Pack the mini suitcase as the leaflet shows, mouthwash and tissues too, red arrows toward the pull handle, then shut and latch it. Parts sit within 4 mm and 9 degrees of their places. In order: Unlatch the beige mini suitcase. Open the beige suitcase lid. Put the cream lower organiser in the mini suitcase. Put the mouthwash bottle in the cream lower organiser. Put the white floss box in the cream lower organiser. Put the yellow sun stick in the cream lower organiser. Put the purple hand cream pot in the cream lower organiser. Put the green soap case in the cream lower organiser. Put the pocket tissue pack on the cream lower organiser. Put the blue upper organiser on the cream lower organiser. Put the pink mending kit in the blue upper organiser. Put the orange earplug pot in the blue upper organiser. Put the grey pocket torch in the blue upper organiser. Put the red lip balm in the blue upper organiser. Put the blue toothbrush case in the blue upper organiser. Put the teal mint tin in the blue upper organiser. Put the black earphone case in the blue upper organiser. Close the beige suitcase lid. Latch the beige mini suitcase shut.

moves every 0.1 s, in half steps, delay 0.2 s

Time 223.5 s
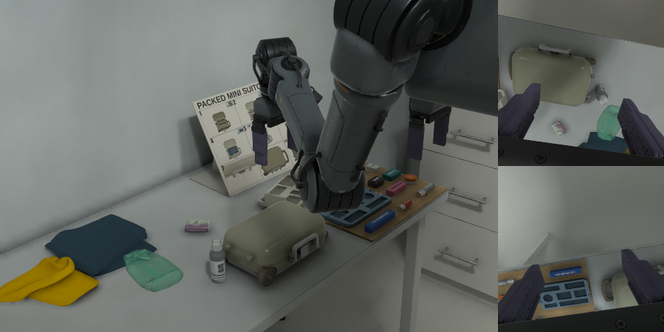C525 R594641583500600500430500428094e656550614 L510636570500600500430500428094e528610486

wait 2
Le486498498
Le475496498
Le476496500
hold
Le490498501
hold
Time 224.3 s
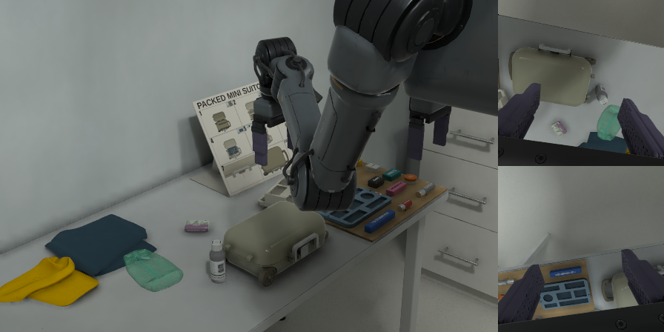C525 R594641583500600500430500428094e656550614 L510635570500600500430500428094e524610486

hold
hold
hold
B504496502
B512489505
B521481509
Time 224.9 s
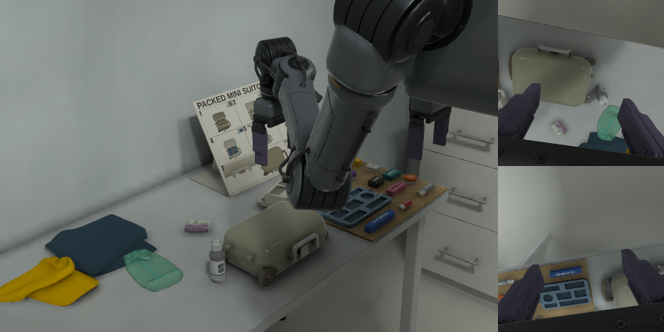C525 R594641583500600500430500428094e656550614 L510636570500600500430500428094e523610486

B528473513
B534467515
B540463517
B544460519
B546457521
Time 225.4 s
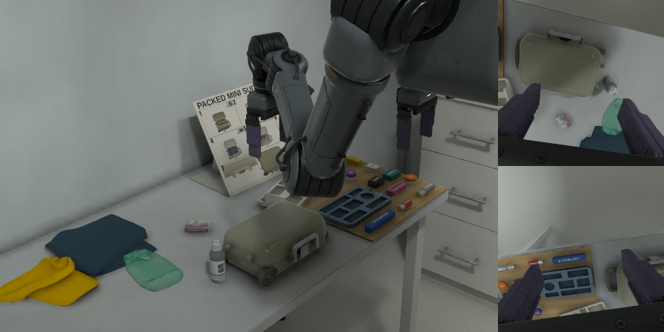C525 R589641600500600500433500426094e650550633 L506636583500600500433500426094e522610500

B547457521
B546458520
B544460519
B540463518
B534468516
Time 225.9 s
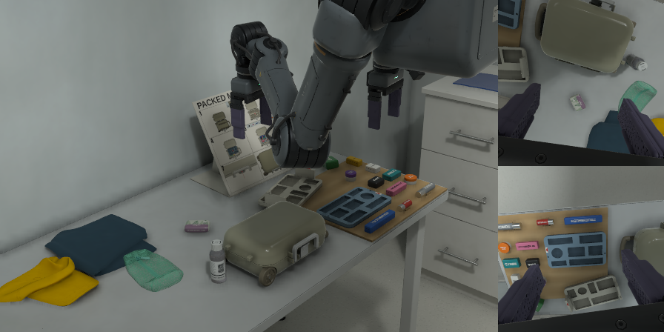C525 R578641635500600500439500421094e636550672 L496635612500600500439500421094e518610530

B527474512
B520481509
B513488506
hold
hold
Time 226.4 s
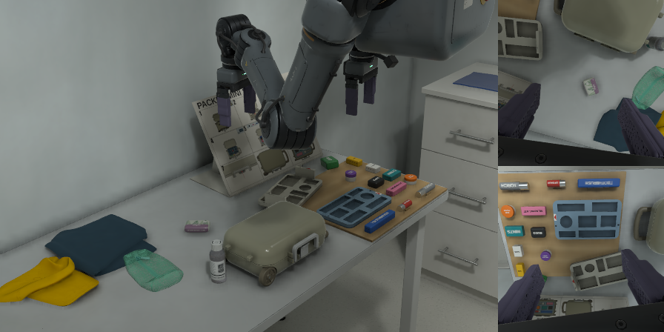C525 R568641658500600500443500418094e624550699 L488635631500600500444500417094e515610550

hold
hold
hold
hold
hold
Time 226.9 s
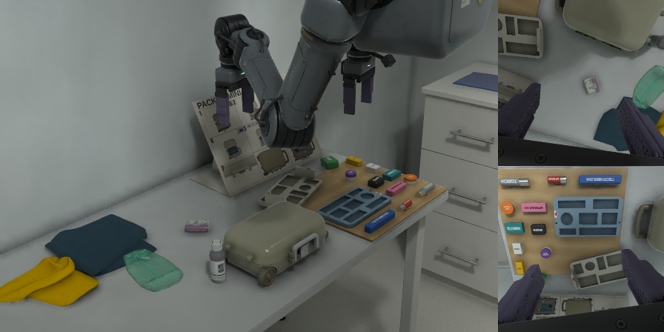C525 R567641659500600500444500417094e623550700 L487636631500600500444500417094e514610551

hold
L503496504501506504500
L507492509499516510500
L512490514498526516500
L517486520499534520500e494498499
L526482524500544526500e496500499
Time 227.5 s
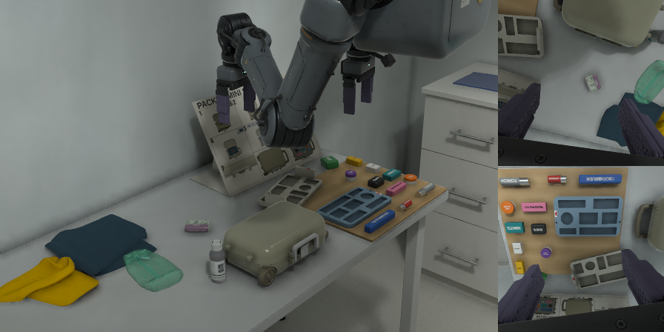C525 R567641659500600500444500417094e623550701 L488635632496600500439498421094e514609551

L537480529499552533500e490498498
L547482529497562537500e485496496
L559484530496572539500e483496494
L570490524494580541500e477494493
L573498515490588544500e466490491
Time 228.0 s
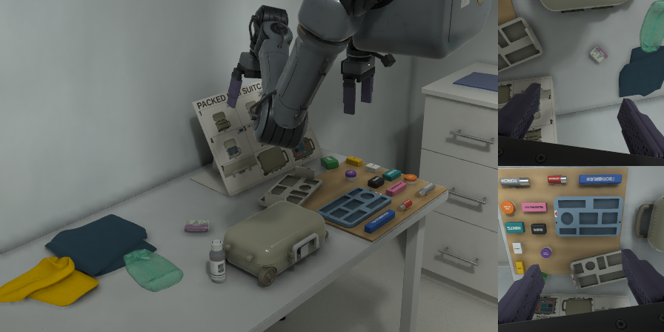C525 R567641659500600500444500417094e623550701 L496630640469595507414475456094e510608551

L569512504485592547500
L563528489478594546500
L556542471470592545500
L552558454466590545500
L543568437462588542500e442474478
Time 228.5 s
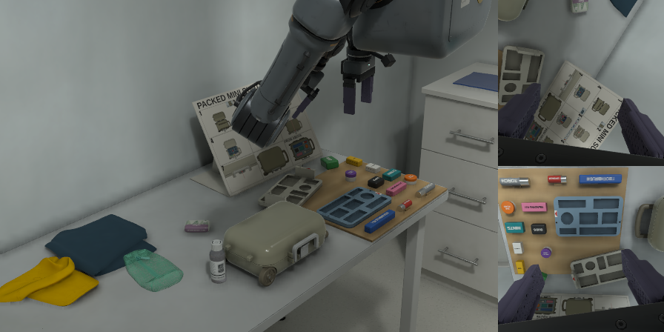C525 R567641659500600500444500417094e623550701 L516631642447578533429438534094e500605548

L531576421457584539500
L520580406457578537500
L511578397456572533500
L498572393456564529500
L490564394457554525500
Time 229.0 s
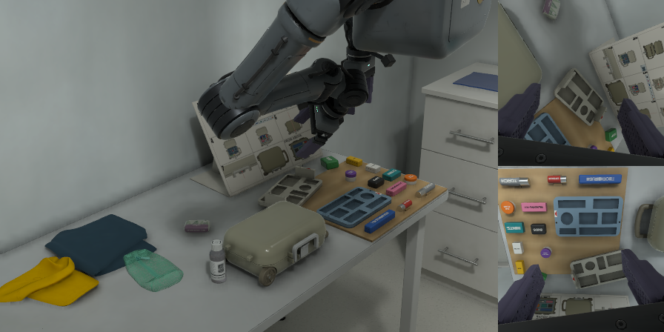C525 R567641659500600500444500417094e623550701 L526651623452573549509449585094e485597543

L487556401462546520500
L487544411468540515500e471476480
L483532426471532512500e477480479
L487524441479522509500e487488482
L492516463486512504500
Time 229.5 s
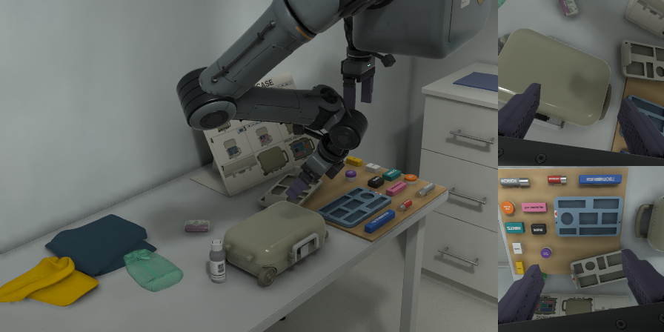C525 R567641659500600500444500417094e623550701 L524667595459580543560488579094e475590538

L496508484492506501500
hold
L500500500
hold
hold
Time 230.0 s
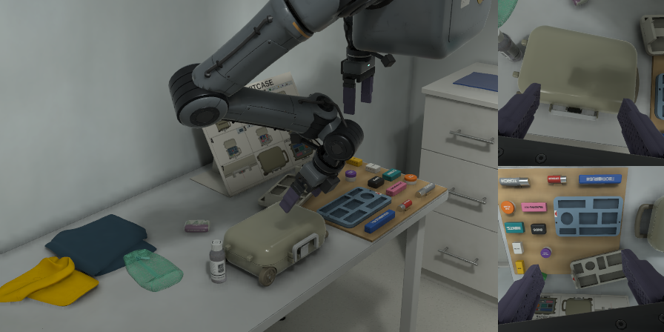C525 R567641659500600500444500417094e623550701 L522671586460583539570500572094e473589535

R488508490500492502497
R472516478501482506489
R454526462501468508500
R440536450504458512479
R428544440504450514500
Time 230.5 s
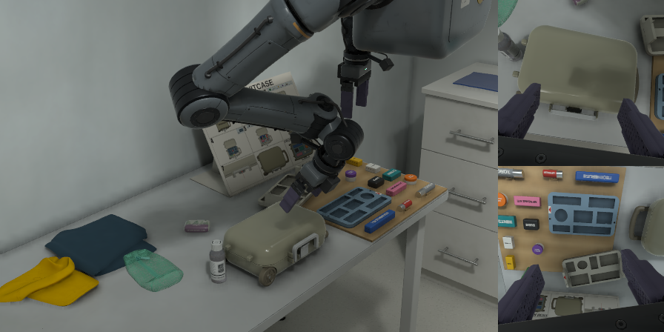C525 R563644656497600500452499412092e620552701 L522671586460583539570500572094e473589534

R421548431502444516493
R419548429501442518500e430546480
R419548429500442516493e432542478
R419548429498442516500e439542473
R418548427496442517496e447540471
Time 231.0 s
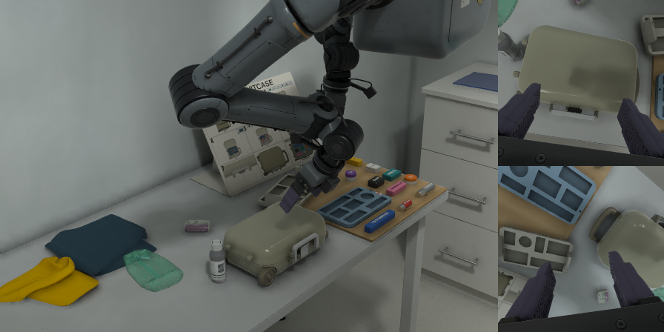C525 R542657638484599498502498400060e599566698 L522671586460583539570500572094e473589534

R420546427494444517500e449536469
R422546427492444515496e447532467
R430542434492448515500e447524467
R439536444494456513500
R456526460495468509500
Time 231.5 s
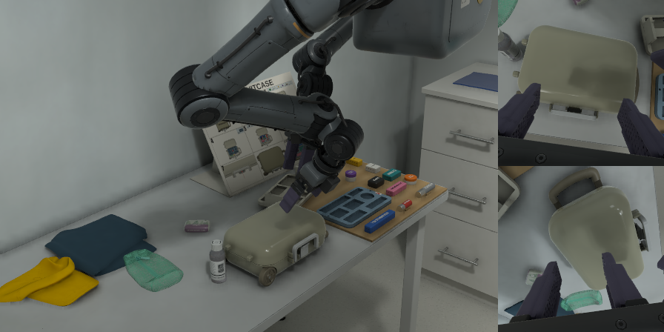C525 R520670618475595482554498416051e582577689 L522671586460583539570500572094e473589534

R472516474497478507500
R486506488
hold
hold
R500502500
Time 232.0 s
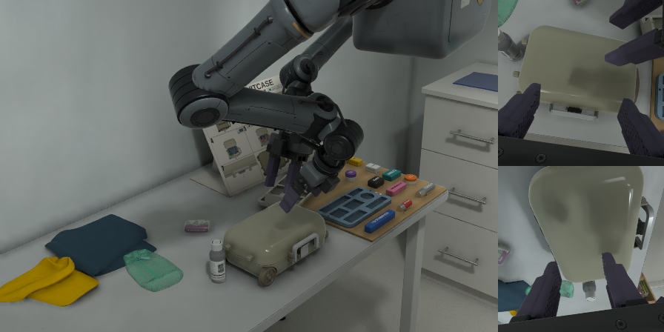C525 R511675609474593473572500430051e573580683 L522671586460583539570500572094e473589534

R500512500e500510500 L500510500e501510504
R500526500e500524500 L500526500e501526504
R500538500e500536500 L500538500e500536502
R500538500e500540502 L500540500e500538500
R500532500e500534502 L500532500e499538496
R500518500e500520502 L500518500e499524494
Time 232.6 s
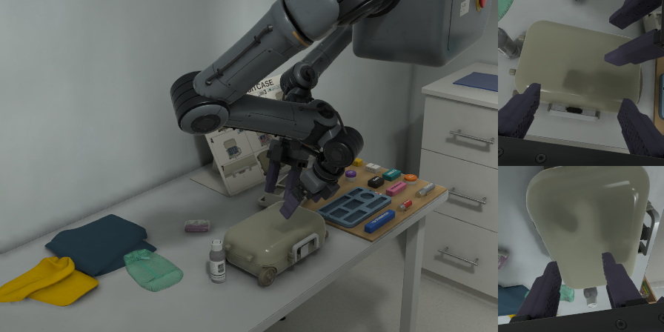C525 R511681609474593473572500430051e573585682 L522676586460583539570500572094e473593535

R500504500500498500500
L500500500
hold
hold
R502498500 L502512500502500500471
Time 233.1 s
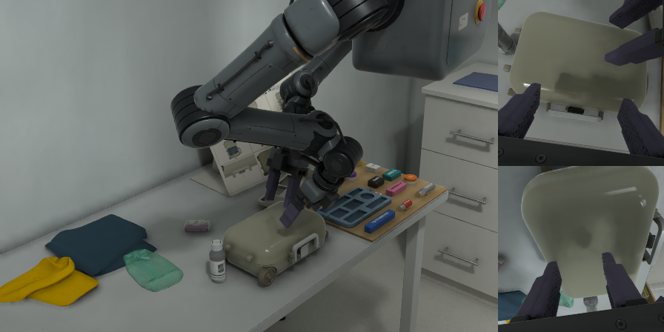C525 R511685609474593473572500431051e573590683 L522680586460583539570500572094e473599534

R504494499 L502522500502500502460
L500524502500498502460
L502524498500498500460
L502514498500500500463
hold
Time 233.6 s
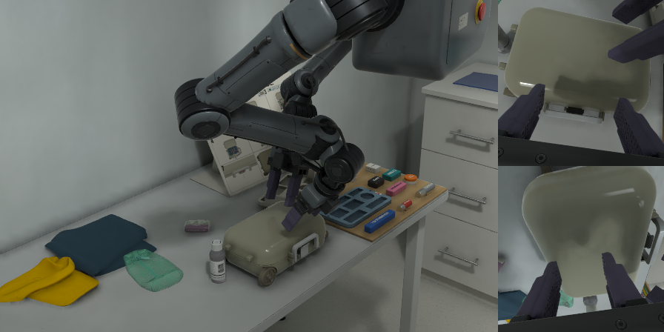C525 R512684610474593473572500431051e573590683 L523684586459582539569500572077e474597540

hold
hold
hold
hold
R500512500 L498516498
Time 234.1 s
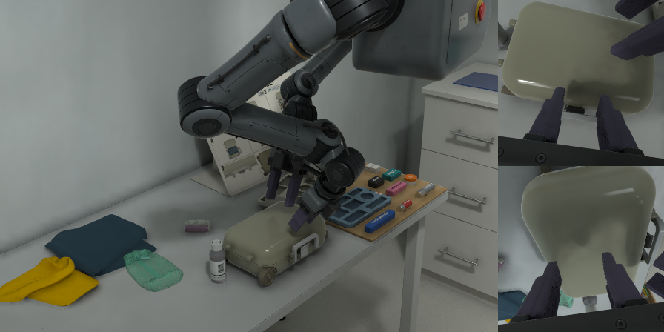C525 R512684609474593473572500431051e573590683 L523686586459582539569500572040e475597543

R498524500 L498532498
R500528500 L500536500500500498500
R500526498 L502536498497500496500
R498520498 L508528489493500495500
R500512500 L517518481491500491500
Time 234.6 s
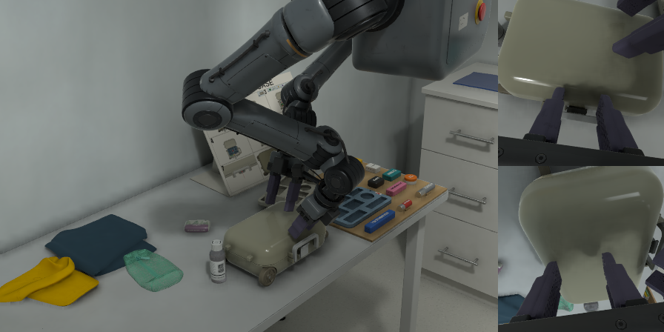C525 R512688609474593473572500431051e573592682 L523691586460583539569500572040e476595550

R502510500 L521516477485500484500
L518514483481500481500
L514516486479500479500
L512518486481500479500
L509514491485500484500e492500485
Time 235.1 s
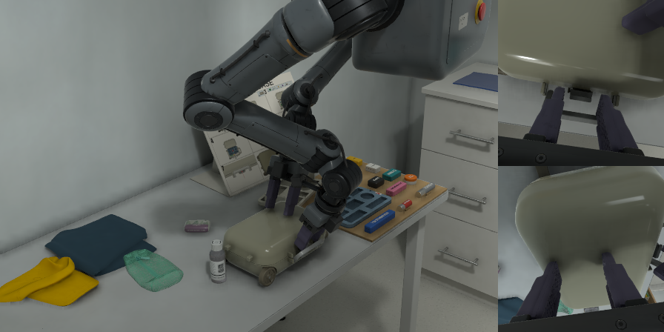C525 R511690609474593473572500431051e573593681 L526697582469590529569500572040e476596548

L505508495490500489500e495506481
L502504498490500489500e495506479
L496502503490500489500
L493502507486500486500e495496491
L491504507483500482500
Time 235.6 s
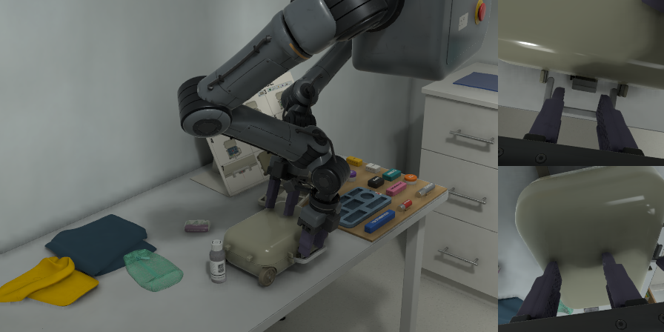C525 R511690609474593473572500431051e573593681 L529700580483597517569500572040e475597543

L491504505486500486500
L495504505490500489500
L498504502
L498500500498500498500
L500500500
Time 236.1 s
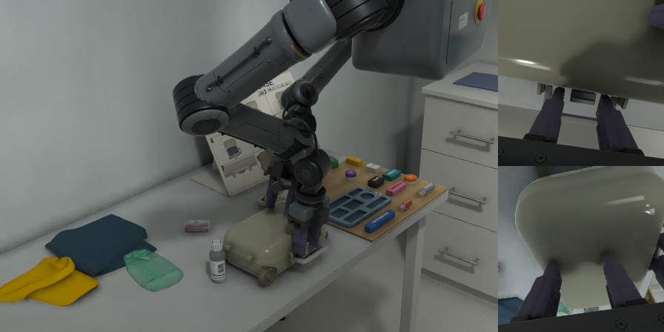C525 R511690609474593473572500431051e573593681 L526702581496600505569500572040e473595542

L500500500500500500479
hold
hold
hold
hold
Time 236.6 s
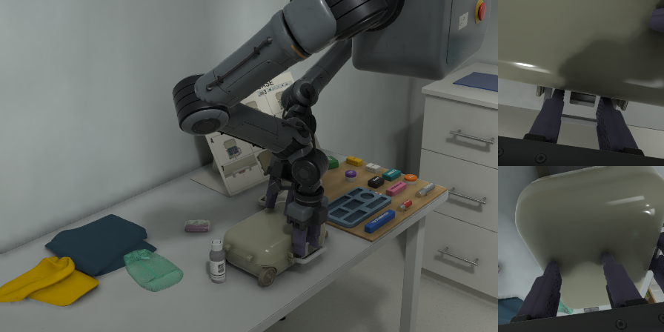C525 R511690609474593473572500431051e573593681 L526702582497600504569500572040e473595542

hold
L502500500500500502500
L502502498505500505500
L502502498512500510500
L504504497517500518500
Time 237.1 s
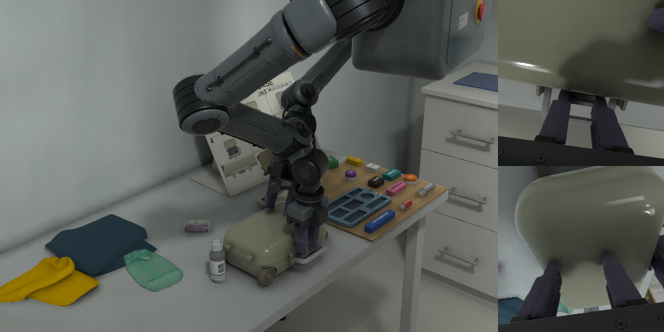C525 R511690609474593473572500431051e573593681 L526702582496600504569500572028e473595542

L506504497519500521500
L505506495522500523500
L505506495522500523500
L505506495519500521500
L503506495517500518500
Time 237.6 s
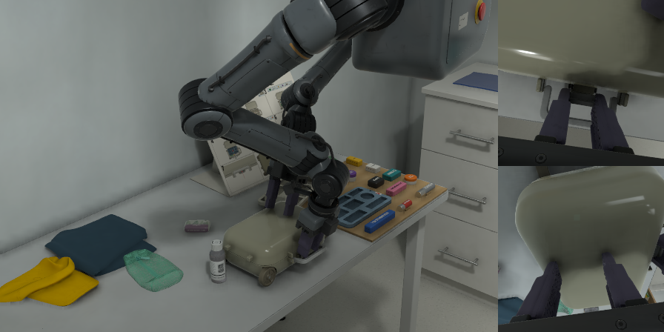C525 R511690609474593473572500431051e573592681 L527703581476594523569500572028e475598542

L504504497509500509500
hold
hold
L502502498498500500510
R502510500500502500500 L502502498498500500507
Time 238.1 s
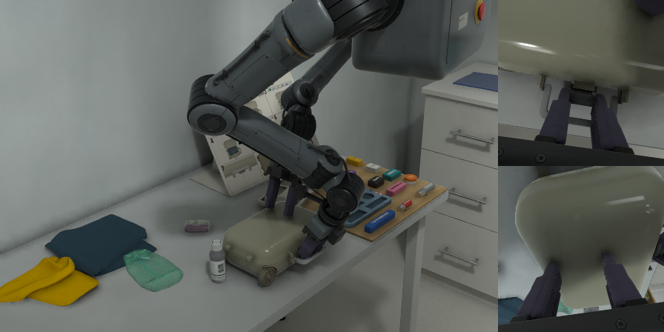C525 R511690609474593473572500431051e573592681 L527703581466588533569500572028e479598549

hold
hold
hold
hold
R502508502 L502498498
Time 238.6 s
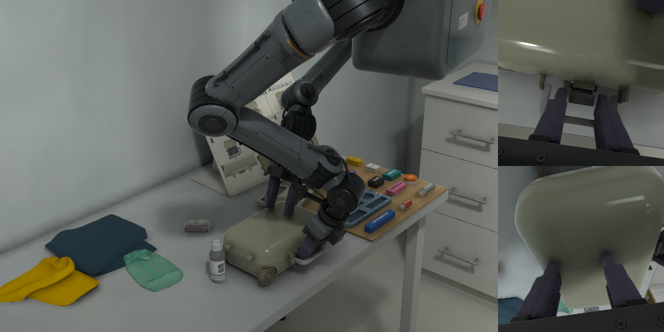C525 R511690609474593473572500431051e573593681 L527703581466588532569500572035e479599548

R503492504 L502484498
R506476513502500498508 L499472496500500498497
R513470545505496495500 L493470491495500493500
R520478580509492493519e513456534 L484474486488500488500
R526492607512488488500 L475484481481500483500
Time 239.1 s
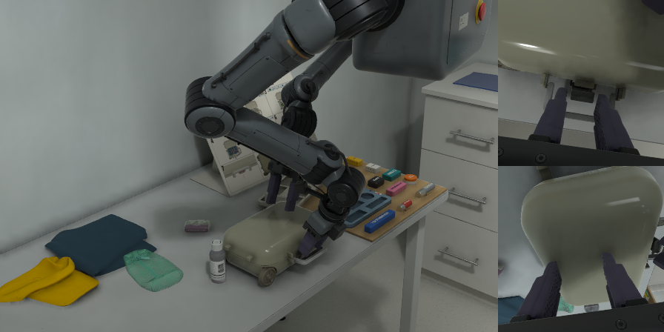C525 R512687611475593474573500431051e574591682 L528699580467589532569500572035e477598546

R533504625516486485509 L470494478479500479500
R535516628518486485500 L472498476478500477497
R535524628518486487505 L475502479481500479500
R533536625518486487500e508480513 L480514487486500486497
R532546619518486487504e497488505 L487524494493500493500
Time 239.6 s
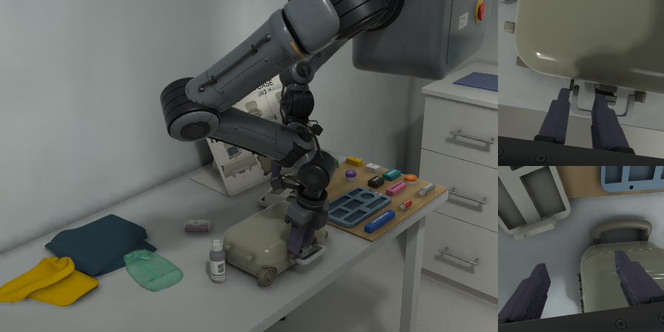C525 R521687643489598485580500440084e579580691 L521696574485598515569500572029e469594531

R528548605515488490500e494500499 L494524499497500496497
R522546584513490490500 L498520500
R514542551509494495500 L500512500500500500497
R505536519
R501522506502498500500 L500502498500500500497
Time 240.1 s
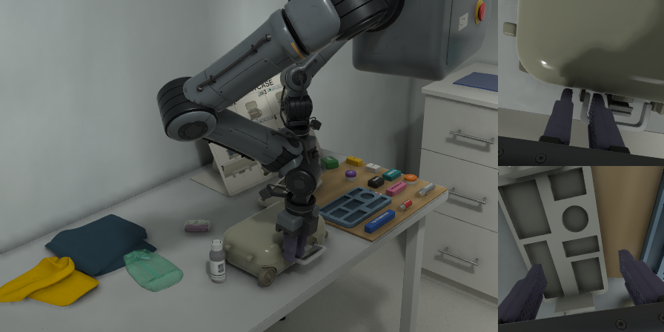C525 R528699672500600498587499450088e579578692 L518701573490599510569500572019e468593529

hold
L500500502500500500497
hold
L500500500500500500497
hold
